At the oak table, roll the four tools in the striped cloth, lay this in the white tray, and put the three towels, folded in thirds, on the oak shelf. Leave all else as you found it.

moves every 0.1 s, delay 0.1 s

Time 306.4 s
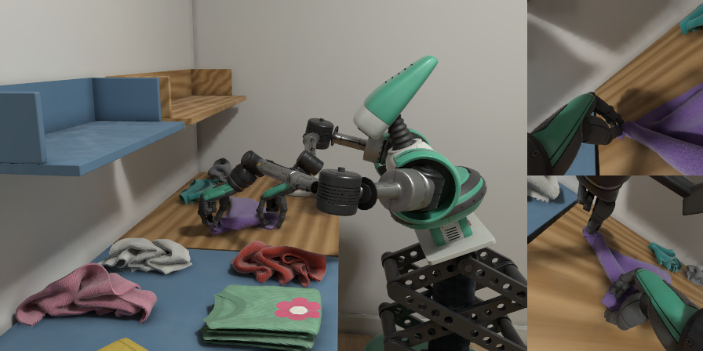C514 R506628610496600496408498540029t515525625i524569625m507568625r490540566l478538559e548570685 L463620593486599503598514485000t514461625i525449626m506447626r490457556l478458551e541577516

R501502499503500502500t500506500i500496500m500495500
R501502499501500501500t500503500i500496500m500495500
Rt500503500i500496500m500495500
Rt500504500i500496500m500495500
Rt500504500i500495500m499495500
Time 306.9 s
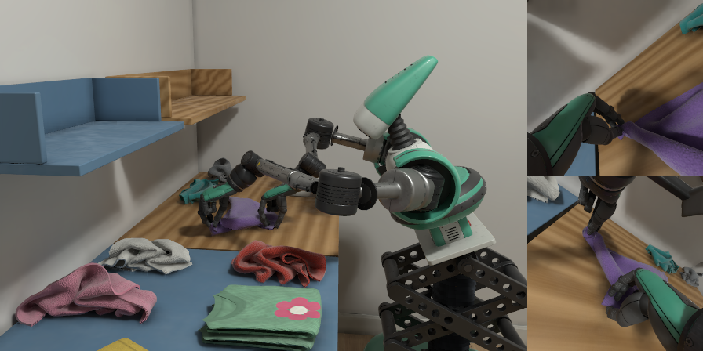C514 R506628609492600499409493540015t515532624i524563625m507562625r490540566l478538559e548570683 L463620593486599503598514485000t514461625i525449626m506447626r490457556l478458551e541577516

Rt500505500i500495500m499495500
Rt500505500i500495500m500494500
Rt500506500i500495500m500499500
Rt500507500i500494500
Rt500508499i500494500
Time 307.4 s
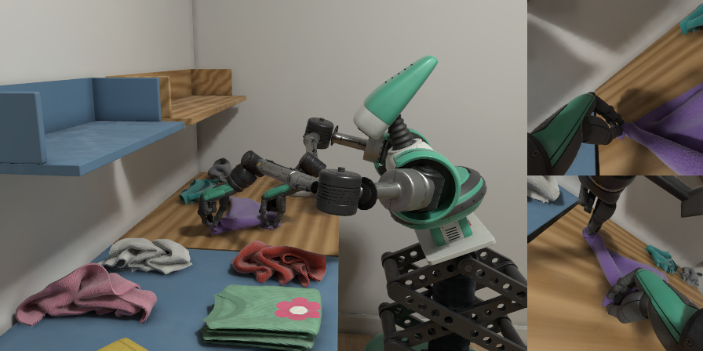C514 R506628609492600499409493540006t515536625i524557626m507558626r490540566l478538559e548570683 L463620593486599503598514485000t514461625i525449626m506447626r490457556l478458551e541577516

Rt500509499i500494500
Rt500508499i499493499
Rt501510496m500495498r500500499
Rt502525490i496488495m499486495r500500497l501501498
Rt504537482i495484493m499480491
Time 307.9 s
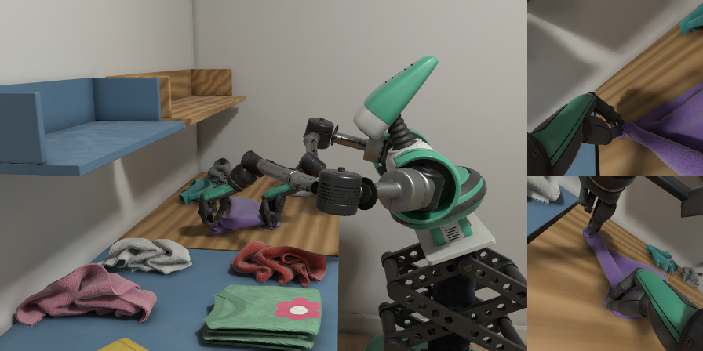C514 R506628609492600499409493540000t515541626i524549625m506559626r490540566l478538559e548570683 L463620593486599503598514485000t514461625i525449626m507447626r490457556l478458551e541577516

Rt505535482i494483491m499483491r500500497l501501497
Rt506531483i495484492r500500497
Rt506527485m503489494r500500497l500500498
Rr500500497l500500498
Rr500500497l500500498
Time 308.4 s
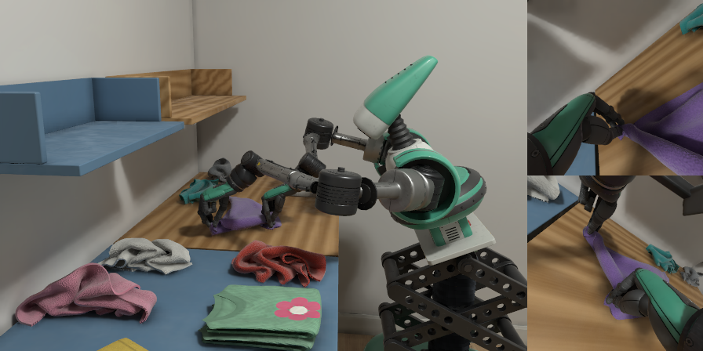C514 R506628609493600499409494540000t515555621i524547625m504549622r490540562l479540556e548570683 L463620593486599503598514485000t514461625i525449626m506447626r490457556l478458551e541577516

Rt502526485i493482491m498488494l500501498
R500500500r500501497l500501498
R500496500t502527484l500501498
R500492500t503527484
R500488500r499501499l500501499
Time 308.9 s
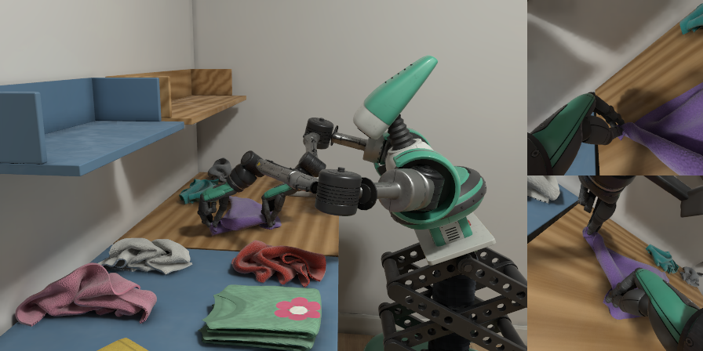C514 R506627609493600499409494540000t517554622i525548625m506548623r490541557l478541552e548570683 L463620593486599503598514485000t514461625i525449626m506447626r490457556l478458551e541577516

R500488500
R500492500r500501499
R501497500r500501499
R501499500r500501499
hold
Rt498489502i499502500m500505502r500499503l501499503
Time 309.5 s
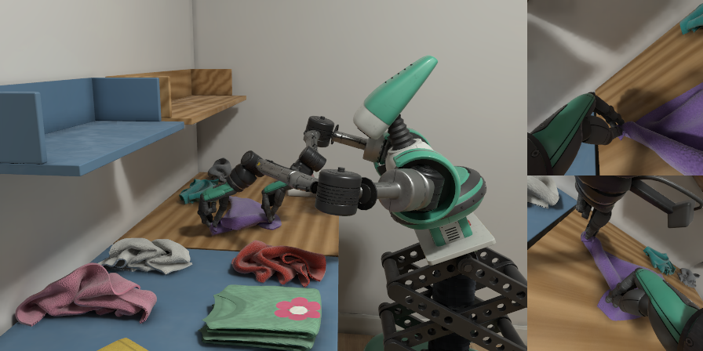C514 R506624609493600499409494540000t517554622i525548625m506548623r490542556l478542551e548568684 L463620593486599503598514485000t514461625i525449626m506447626r490457556l478458551e541577516

Ri499502501m500505503r500498506l501498505
Rt497489502i500502501m500505503r500498507l501498506
Rt499508495i498493498m499497499r500501499l500501499
Rt498501498i500497499m499501501r500500497l500501498
Rt497493501i501502501m500505503r500500497
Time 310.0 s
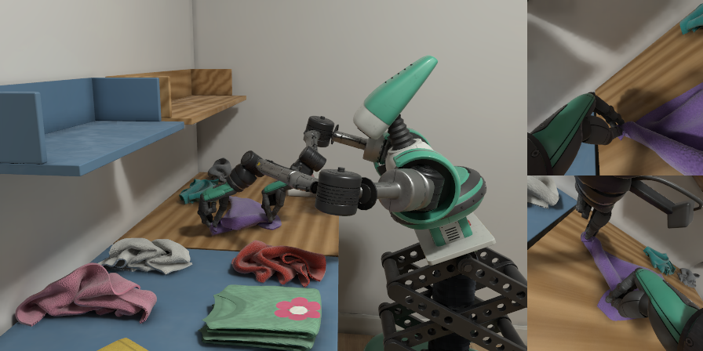C514 R506624609493600499409494540000t515552621i525548625m505547623r490541560l479541555e548568684 L463620593486599503598514485000t514461625i525449626m507447626r490457556l478458551e541577516

Rt497493501m500505503r500501499l500500499
Rt497494501i502502501r500501500l501500500
R500499500t496490501i503505501m499508503r500500502l501499501
R501498500500501499500t496479502i503515503m500517504l500500502
R502496501501502499500t495471502i502524503m498524504r500497504l501498503
R503495501501503499500t496472502i502524503r500498504l501498503
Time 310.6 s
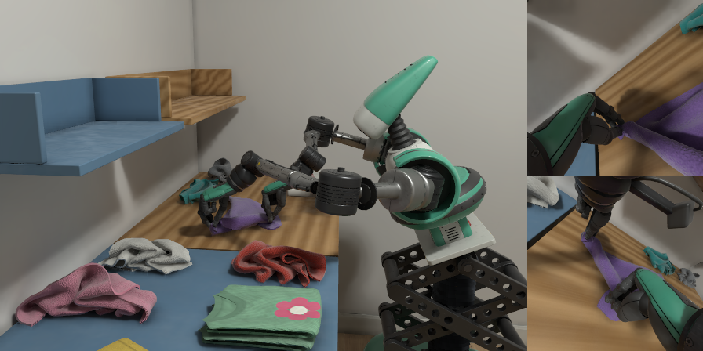C514 R506623609493600499409494540000t515548619i526550626m504551624r490541560l479540555e548568684 L463620593486599503598514485000t514461625i525449626m506447626r490457556l478458551e541577516

R503493501501503499500t500485501i500514500m501511500l500498503
R504493501501503498500t501494501i500510500r500500502
R504493501501504498500t502499501i499507498l500500501e501494497
R504493501501504499500i499504499r500501501l500501501e501494497
R503495501t502501501i498499498m501500499e501495498
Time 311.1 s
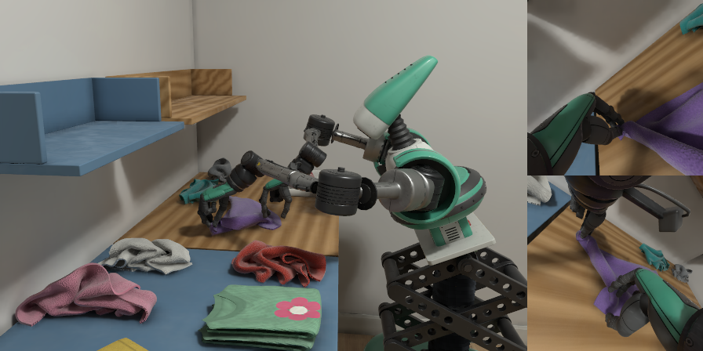C514 R508621610496600501411496545038t512520622i527573629m505573626r490539564l479538558e549566682 L463620593486599503598514485000t514461625i525449626m506447626r490457556l478458551e541577516

R502497501500501499500r500501501l500501501
hold
Ri499500499
Ri499500499
Rt501501501m500499500
Rt501500501i499497500m500498500
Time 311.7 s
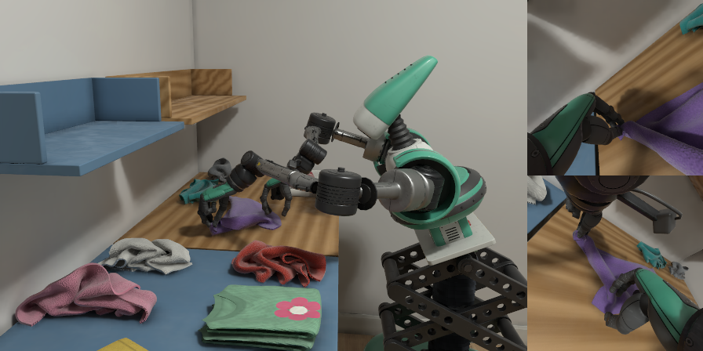C514 R509619611497600501412497548037t514521624i524573626m506573625r491540566l479539560e549565682 L463620593486599503598514485000t514461625i525449626m507447626r490457556l478458551e541577516

R499501499501499502500t501501501i499498500
R497503499502498503500t501512498i499493499m500494498r500500499l500500499
R496504498502496505500t500502500i500499500m500499500r499500500l501500500
R495505498503495507500
R494506499503495507500t500496501r500500501l500500501
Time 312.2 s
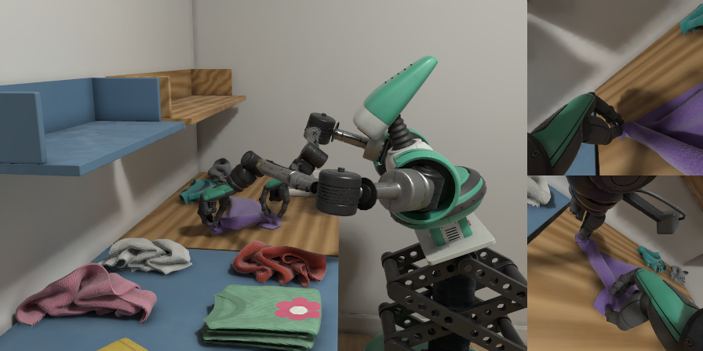C514 R507620610491600504411491544027t515527624i523568625m506569625r490540565l479539559e549565681 L463620593486599503598514485000t514461625i525449626m506447626r490457556l478458551e541577516

R494507499503495507500
R494507499503495506500
R495509498503495506500
R495510499
R496511500500499500500
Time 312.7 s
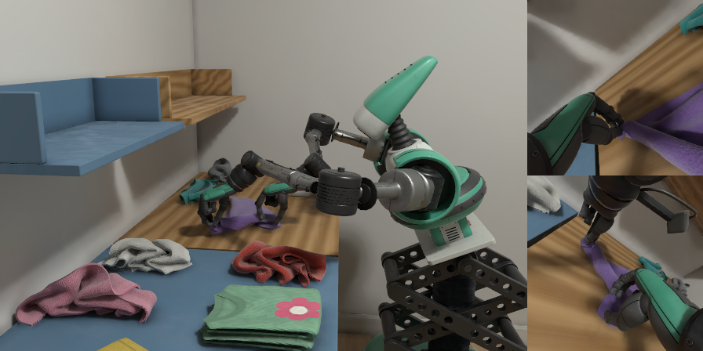C514 R504625609480598508409478535031t515524625i523569626m506570625r490540566l478539560e548566680 L463620593486599503598514485000t514461625i525449626m506447626r490457556l478458551e541577516

R497509501498500496500
R498505501497500493500
R499503501497500491500m501500500
R498504501496500491500
R498504501497500492500e500503504
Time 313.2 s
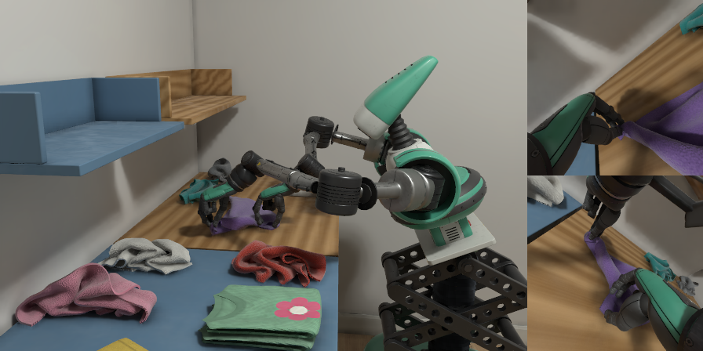C514 R503627610489599504407489535031t515524624i523569626m506570625r490540566l478539560e548569681 L463620593486599503598514485000t514461625i525449626m507447626r490457556l478458551e541577516

R499504501498500493500m500499500e500502503
R500504500498500495500e500501502
hold
Ri501502500m500500501
hold
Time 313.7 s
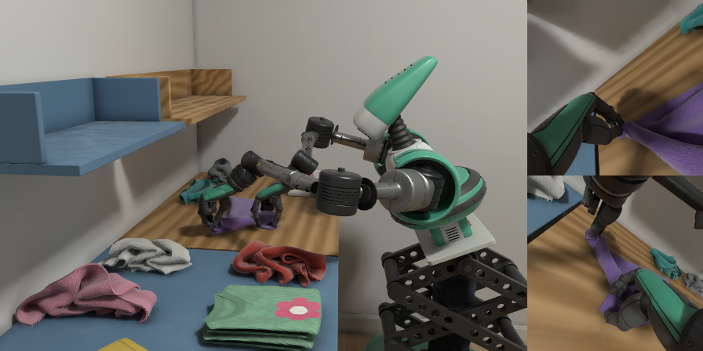C514 R502628610497600501407497536031t515524625i524569625m506570625r490540566l478539560e548569683 L463620593486599503598514485000t514461625i525449626m506447626r490457556l478458551e541578516

Rt500502500i500499500
Rt500505500i500496500m500496501
Rt500505500
Rt500505500i500495500
Rt500505500i500495500m500502500
Rt500505500i500495500
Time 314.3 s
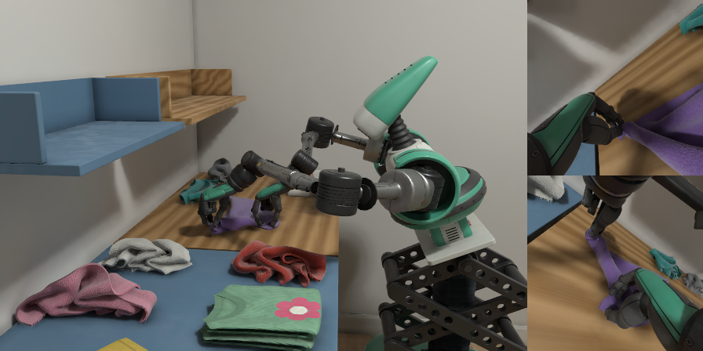C514 R502627610496600501407496536022t515529625i524565625m506567625r490540566l478539560e548569683 L463620593486599503598514485000t514461625i525449626m507447626r490457556l478458551e541578516

Rt500505500i500494500
Rt500505500i500494500
Rt500505500i500493500
R501504500t500505499
Rt500506500i499498499
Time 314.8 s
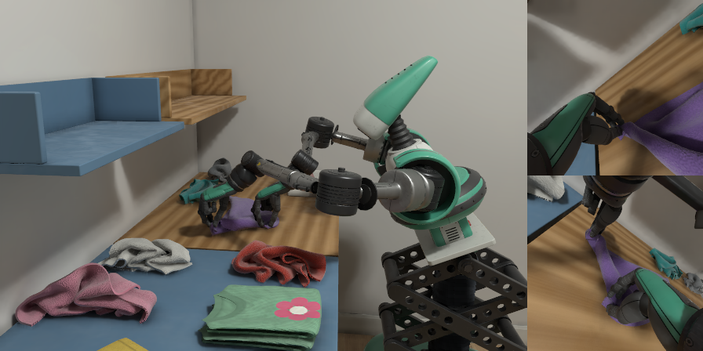C514 R502628610496600501407497536014t515535625i524561626m506568624r490540566l478539560e548569683 L463620593486599503598514485000t514461625i525449626m507447626r490457556l478458551e541578516

hold
Rt500505500
Rt500507499
hold
hold
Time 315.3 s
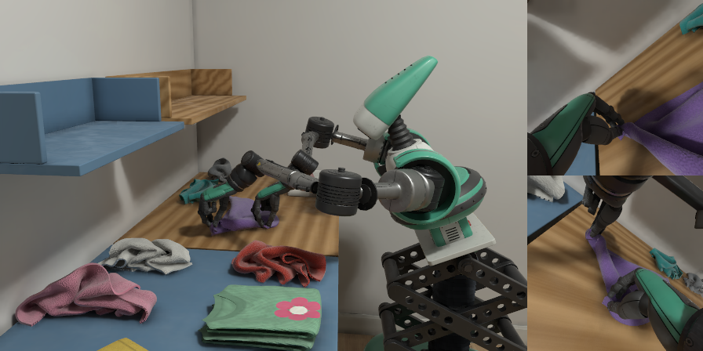C514 R502628610497600500407497536008t515541625i524561626m506568624r490540566l478539560e548569683 L463620593486599503598514485000t514461625i525449626m506447626r490457556l478458551e541578516

Rt500506499i500497499m500501501
Rt501515493i498490497m500495499r500500498l501500498
Rt503527486i497484494m500489497r500500497l501500497
Rt504530481i497481492m499486495
Rt505522486i497484493r500500497l501500497
Rt505519489r500500497
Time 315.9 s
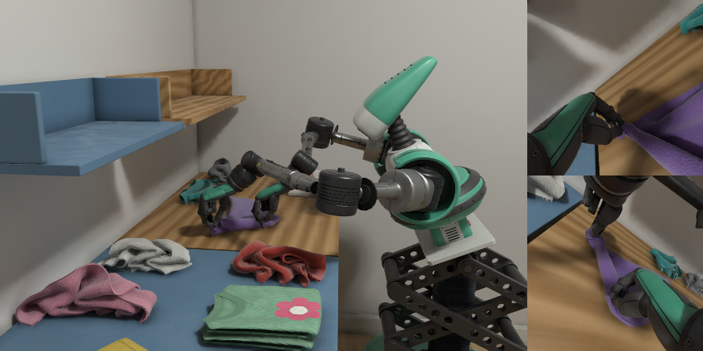C514 R502628610497600500407497536000t514557619i524555624m506563622r490540564l479539557e548569683 L463620593486599503598514485000t514461625i525449626m506447626r490457556l478458551e541578516

Rt501484506i500506503m501504503r500500502l500500502
Rt502489506i501503503m501501503r500500504l499500504
Ri501501502
Rt502494504i501499501m501499502
Ri500497501m501498502
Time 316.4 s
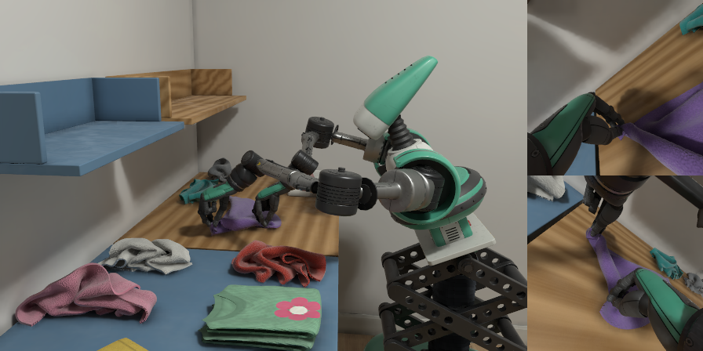C514 R502628610497600501407497535000t513553622i523552625m506563624r490540565l478539559e548569683 L463619593486599503598514485000t514461625i525449626m507447626r490457556l478458551e541578516

Ri500497500m500498501
Ri500496499m500497501
Rm500496501
hold
Rt503508497i498496498m500497498r500500499l501500499
Rt505521490i496490495m500491495r500500497l501500497
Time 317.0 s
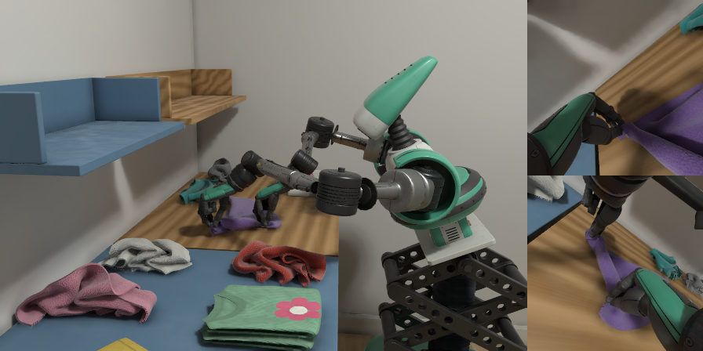C514 R502627610497600501407497536000t513550624i525549625m506560625r490540566l478539560e548569683 L463620593486599503598514485000t514461625i525449626m507447626r490457556l478458551e541578516

Rt506532482i494485493m499486492
Rm499486494r500500497l501500497
Rr500500497l501500498
Rl500500498
Rt505526485r500500498l500500498
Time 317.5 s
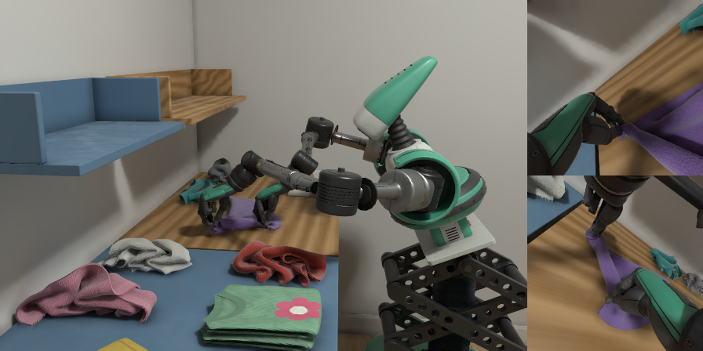C514 R502628610497600501407497535000t514556621i525547624m505559623r491540561l479539556e548569683 L463620593486599503598514485000t514461625i525449626m506447626r490457556l478458551e541578516

R501499500t504516491i496493496m500492496l500500499
R501494501t501489501i499509501m501505500r500500502l500500502 L500499500
R502483504t500465504i500525502m501516502r499500504 L502495500
R503472508498500500500t502467504i501526502m501517502l499501504 L504491500500500501500
R505469518496499501500t503469503i501520501r500500502l500500503 L507486499500500503500
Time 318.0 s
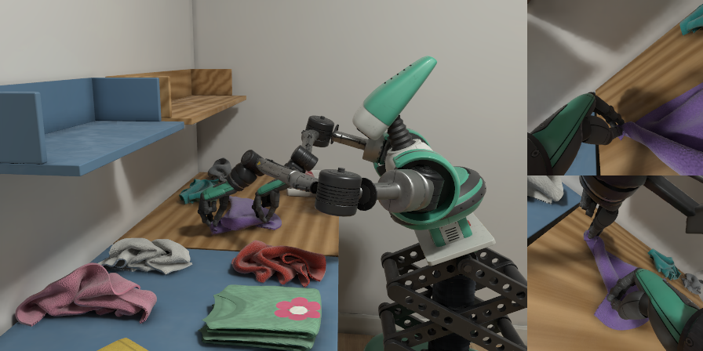C514 R502623611497600500407498536011t514538624i524560626m506569625r490540563l479539557e548568684 L463618593486599503598514485000t514461625i525449626m507447626r490457556l478458551e541577516

R507471529493498502500t501486499i500511499r500500502 L509481499500500504500
R509475537491498502500e522496549 L509477499500500504500e507492493
R510477540490498502500e527499551 L510474499500500505500e507490494
R509479538490499502500r500501501e530503548 L510470499501500506500e507492493
R507481535490499502500e531507544 L510468499501500506500e507493493
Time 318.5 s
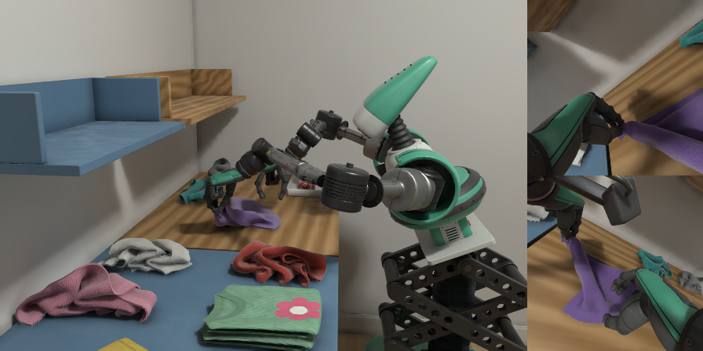C514 R506609627494599486406499533045t515517624i524577625m506577625r490540565l479539559e558565704 L468607592478598503596522485000t514461625i525448626m507447626r490457556l478458551e544574513

R504482530489499503500 L509463500501500507500e507489495
R501484525489499504500 L510459501501500508500
R500485522488500504500 L510456501501500509500
R499485521488500503500 L509454501502500510500
R499486521488500503500 L509454502502500510500
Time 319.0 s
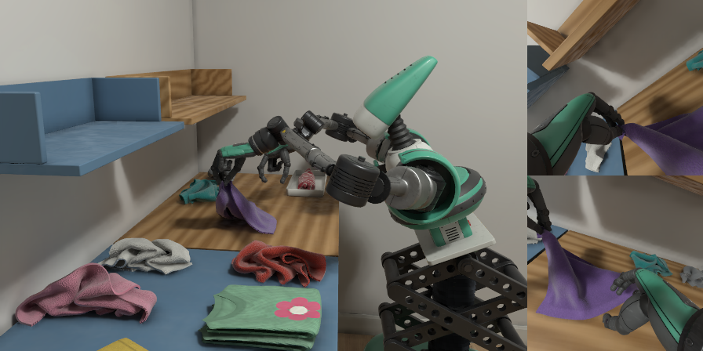C514 R507600640488593465405500532045t515517624i524577625m506577625r490540566l479539559e573570723 L472586593464593505592536486000t514461625i525448626m507447626r490457556l478458551e548569510

R499486520489500504500 L509454502501500509500e506486499
R499487517489500504500 L509455503501500509500
R498487515488500504500 L508454503501500510500
R497488511488500504500 L507454503502500510500
R497491508489500504500 L506454504502500510500e502487505
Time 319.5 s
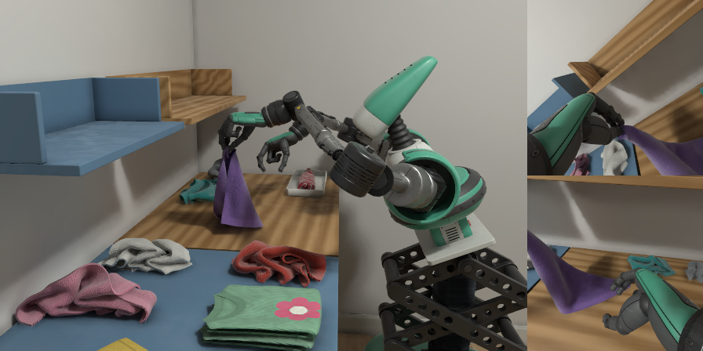C514 R506593649482583447405500532045t515517624i524577625m506577625r490540566l479539559e586576733 L476562594448585508584552487000t514460625i525448626m507447626r490457556l478458551e550563511

R496491506489500504500 L505454504502500510500e503484506
R496491505488500504500 L505455504501500510500
R496491505489500504500 L505457504501500510500
R497493505490500503500 L505461504501500509500
R498494504492500502500 L503470503501500506500
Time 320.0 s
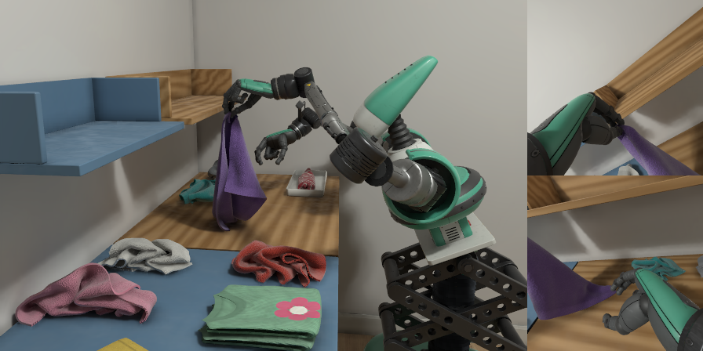C514 R504588651477570433405500532045t515517624i524577625m506577625r490540566l479539559e594579736 L478540596435576510575565488000t514460625i525448626m507447626r490457556l478458551e551556514

R499496502495500501500 L502481501501500504500
R499498500498500501500 L501491500
hold
R500500500 L501499500500500501500
hold
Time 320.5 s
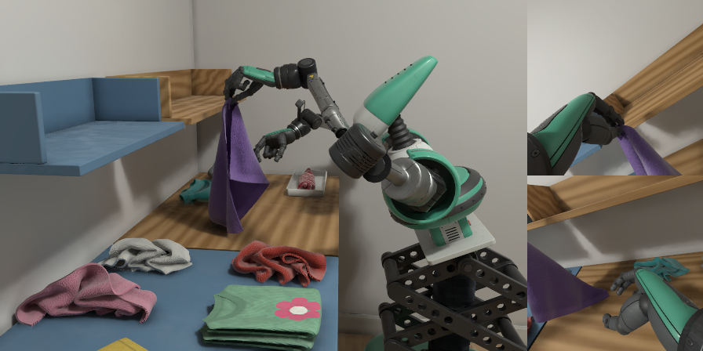C514 R503586652475564427405500532045t515517624i524577625m506577625r490540566l479539559e596581737 L479531597431571511570570489000t514460625i525448626m507447626r490457556l478458551e551554515

R501500500
L500500500
hold
L500500500
L500500500
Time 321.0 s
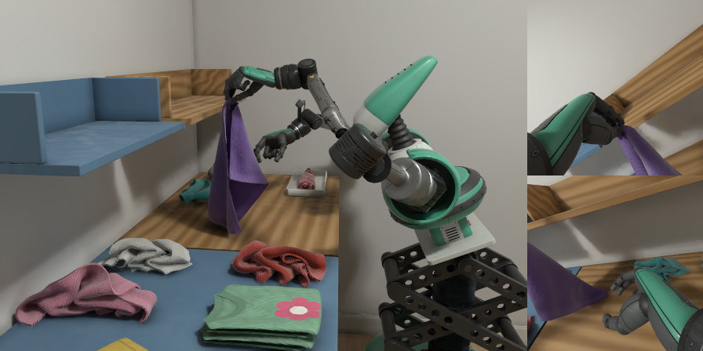C514 R503586652475564427405500532045t515517624i524577625m506577625r490540566l479539559e596581737 L479531597430571511570571489000t514460625i525448626m507447626r490457556l478458551e551554515

L500500500
L500500500
hold
hold
hold
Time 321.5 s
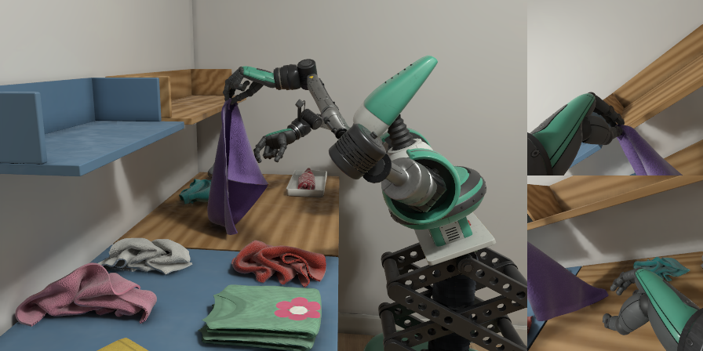C514 R503586652475564427405500532045t515517624i524577625m506577625r490540566l479539559e596581737 L479531597430571511570571489000t514460625i525448626m507447626r490457556l478458551e551554515

hold
hold
hold
hold
hold
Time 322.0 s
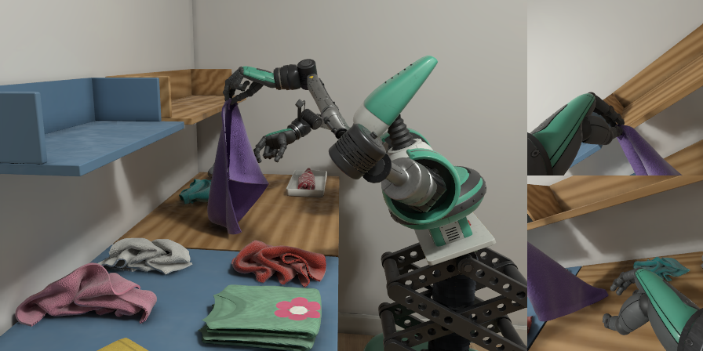C514 R503586652475564427405500532045t515517624i524577625m506577625r490540566l479539559e596581737 L479531597430571511570571489000t514460625i525448626m507447626r490457556l478458551e551554515

hold
hold
hold
R504501499500502500500 L501496500500498500500
R508503498501504500500 L501491500500496501500
R516506496501508499500 L500482501500492502500
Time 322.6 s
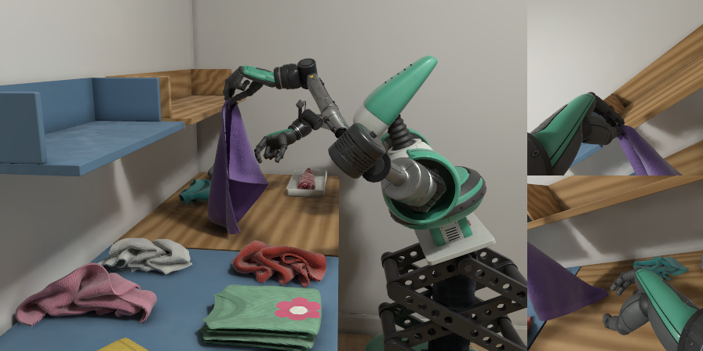C514 R504586651475564428406500533045t515517624i524577625m506577625r490540566l479539559e596581737 L479531597430571510570571490000t514460625i525448626m507447626r490457556l478458551e551554516

R523509493502512499500 L500476502500487503500e493486522
R524511490502513499500 L500474503500484504500
R520511487502513499500e490491496 L500478504500483504500
R513510483502511499500e480491493 L500486504500483503500
R507508480502509499500 L500493504500483502500
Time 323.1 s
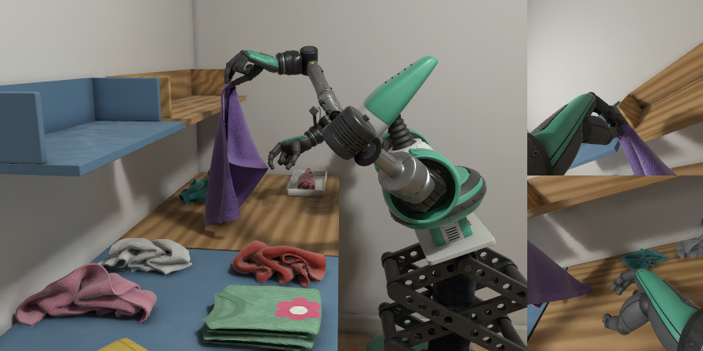C514 R514592647461567437415500552045t515517624i524577625m506577625r490540566l479539559e596579737 L478519598426567492566574507000t513460625i525448626m507446626r490457556l478458551e548546527

R504508479501507499500 L500497504499482501500
R503508479501507499500 L499498505499482501500
R503508479502507499500 L500498505499482501500
R503507479502506499500 L500498504499482501500
R503506480501506499500 L500498504499483502500
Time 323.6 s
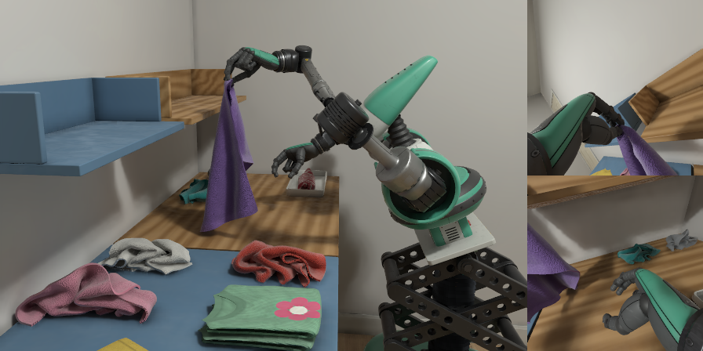C514 R516596636454569444423500563045t515517624i524577625m506577625r490540566l479539559e580576729 L478518599432566468560576527000t513460625i525449626m506446626r490457556l478458551e547540543

R503506482501506499500e475491480 L499498505500486502500
R502504487501504499500 L500499503500490501500
R501502492 L501499501500493500500
R501501497500501500500
R501500499500501500500
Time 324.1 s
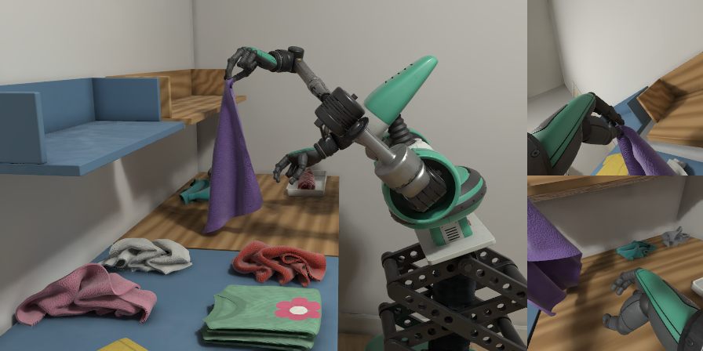C514 R516599629451571449427500569045t515517624i524577625m506577625r490540566l479539559e569572720 L478518600438565455552576538000t513460625i525449626m506446626r490457556l478458551e547537556

hold
hold
hold
hold
hold
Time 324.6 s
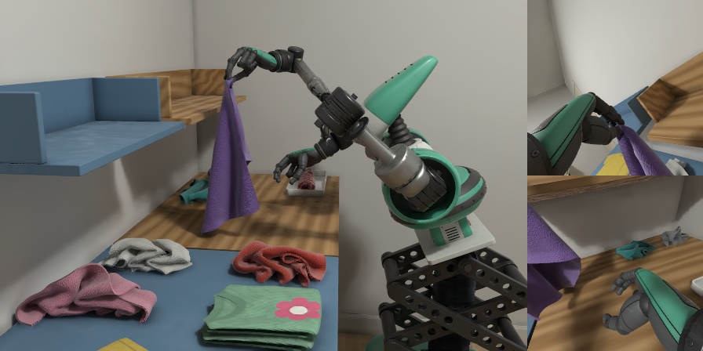C514 R517599629451571449428500569045t515517624i524577625m506577625r490540566l479539559e568572720 L478518600438565455552576538000t513460625i525449626m506446626r490457556l478458551e547537556

hold
hold
hold
hold
hold
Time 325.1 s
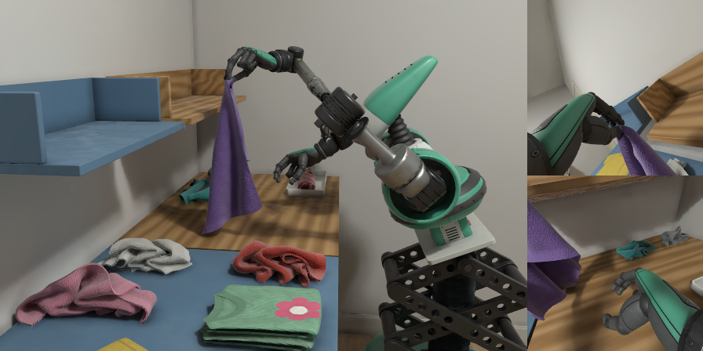C514 R517599629451571449428500569045t515517624i524577625m506577625r490540566l479539559e568572720 L478518600438565455552576538000t513460625i525449626m506446626r490457556l478458551e547537556

hold
hold
hold
hold
hold
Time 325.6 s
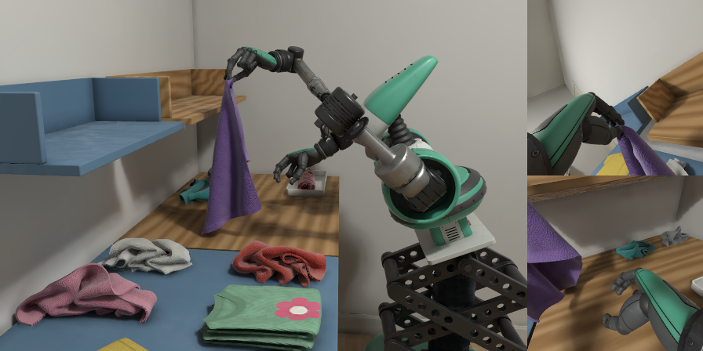C514 R517599629451571449428500569045t515517624i524577625m506577625r490540566l479539559e568572720 L478518600438565455552576538000t513460625i525449626m506446626r490457556l478458551e547537556

hold
hold
hold
hold
hold
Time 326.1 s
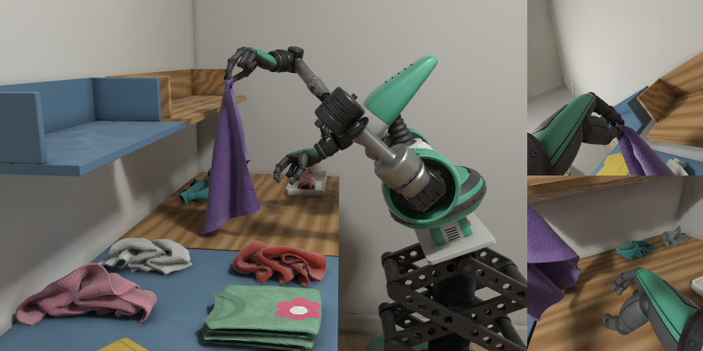C514 R517599629451571449428500569045t515517624i524577625m506577625r490540566l479539559e568572720 L478518600438565455552576538000t513460625i525449626m506446626r490457556l478458551e547537556

hold
hold
hold
hold
hold
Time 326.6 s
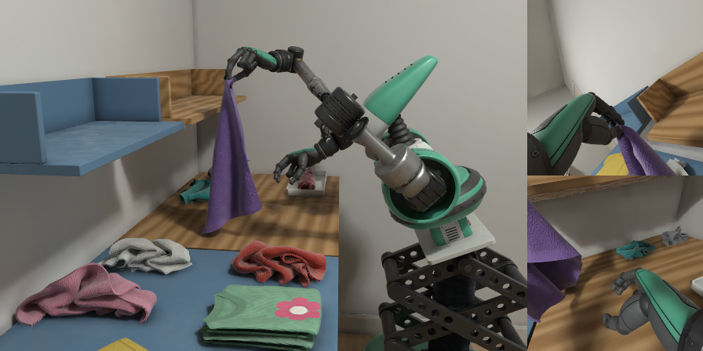C514 R517599629451571449428500569045t515517624i524577625m506577625r490540566l479539559e568572720 L478518600438565455552576538000t513460625i525449626m506446626r490457556l478458551e547537556

hold
hold
hold
hold
hold
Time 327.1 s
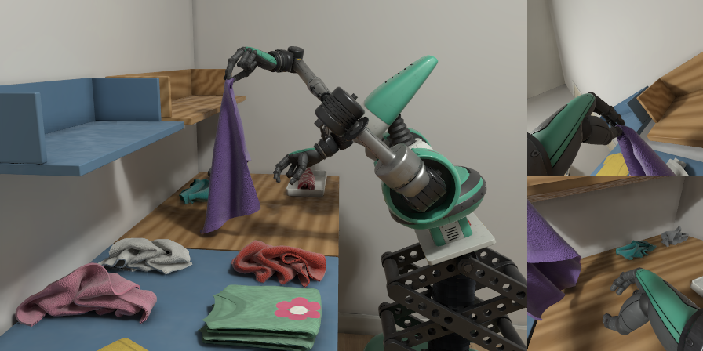C514 R517599629451571449428500569045t515517624i524577625m506577625r490540566l479539559e568572720 L478518600438565455552576538000t513460625i525449626m506446626r490457556l478458551e547537556

hold
hold
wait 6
R498500494
R496501487499501501500
R493502475499502501500
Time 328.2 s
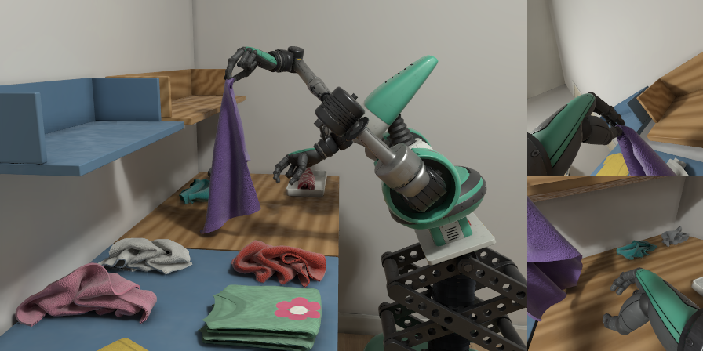C514 R516599628451570449428500569045t515517624i524577625m506577625r490540566l479539559e568572719 L478518600438564455552576538000t513460625i525449626m506446626r490457556l478458551e547537556

R491503465498503502500e472494464
R489503458498503502500e471492458
R488502457498503502500
R488502457498503502500
R489503458498502502500
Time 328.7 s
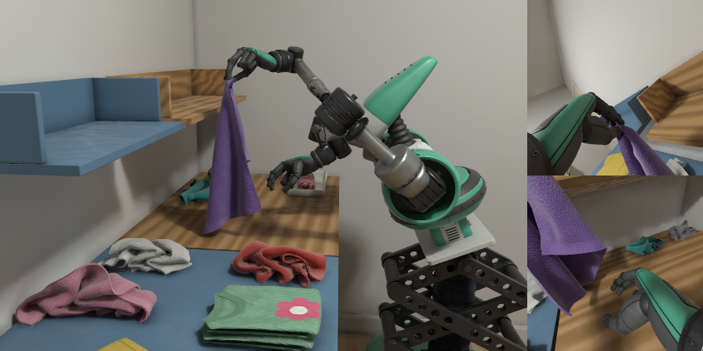C514 R510600608446567449432500573045t515517624i524577625m506577625r490540566l479539559e554570700 L478518600439565455552576538000t513460625i525449626m506446626r490457556l478458551e547537556

R488504461498502502500e486500459
R486504465498502502500e490499464 Le502497499
R484504472e493502471
R482504478e495504478
R481505482e496505482
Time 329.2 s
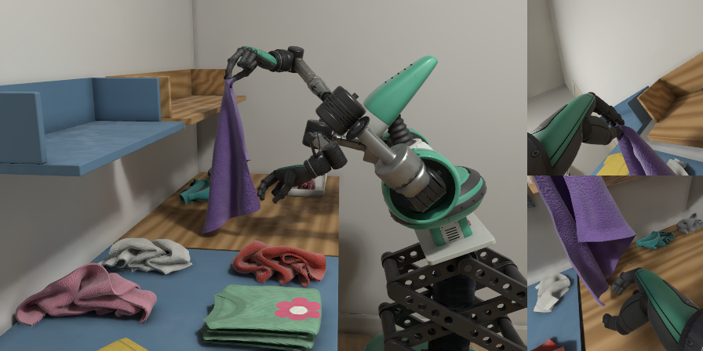C514 R503603590443565450434500575045t515517624i524577625m506577625r490540566l479539559e547570680 L478518600438565455552576538000t513460625i525449626m506446626r490457556l478458551e547537556

R481503484e498502484
R486503488
R492502492
R497502496 L500500500
R499500499
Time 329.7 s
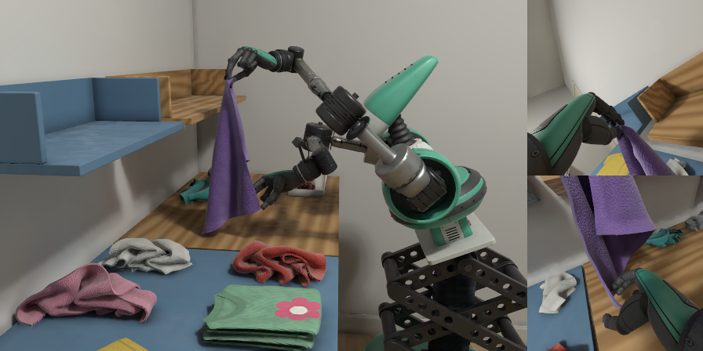C514 R495605583443565449434500575045t515517624i524577625m506577625r490540566l479539559e546572672 L478518600438565455552576538000t513460625i525449626m506446626r490457556l478458551e547537556

hold
hold
hold
hold
hold
hold
